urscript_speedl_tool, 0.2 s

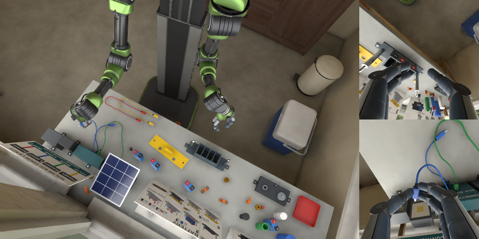R -408 1277 450, -8 99 -13, 81 -1 -59, 6, tips 0 -19 144, 12 6 145, -12 3 146. L 323 1234 437, 8 97 -25, 98 -3 17, 34, tips 0 26 146, 12 -25 147, -12 -25 147. Base. Camera 2175, 7 93 35, 100 -8 0

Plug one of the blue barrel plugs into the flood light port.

speedl(in_tool([-0.052, -0.018, 0.173, -0.08, 0.05, -0.75]), a=5) # right
rq_move(255) # right
set_thumb([0.000, 0.000, 0.000]) # right
set_index([0.000, 0.000, 0.000]) # right
set_middle([0.000, 0.000, 0.000]) # right
speedl(in_tool([0.000, 0.000, 0.000, 0.00, 0.00, 0.00]), a=5) # left
rq_move(186) # left
set_thumb([0.000, 0.000, 0.000]) # left
set_index([0.000, 0.000, 0.000]) # left
set_middle([0.000, 0.000, 0.000]) # left
set_base([0.000, 0.000, 0.00])
